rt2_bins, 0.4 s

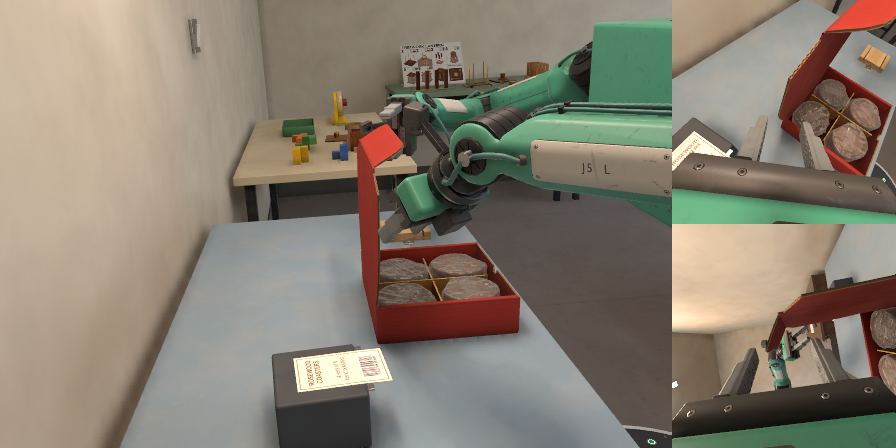R 524 -122 281, 40 92 -2, 0 -2 -100, 65. L 544 197 217, 39 -65 -65, -86 -51 0, 40. Base. Camera 645 960 492, -2 -95 -32, -100 4 -6

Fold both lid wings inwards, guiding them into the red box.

0 126 114 121 91 97 146 128 128 128 128 128 128 128 162 128 128 128
